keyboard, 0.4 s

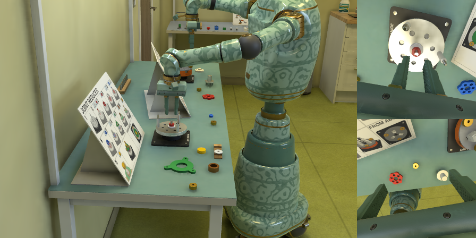R 73 459 2193, 0 100 1, -3 -1 100, 110. L -19 600 1564, 0 100 1, -100 0 9, 25. Base. Camera 1538, 1 37 93, 100 -2 0

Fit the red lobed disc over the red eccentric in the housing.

L> d13 r11 w18 e7 z40
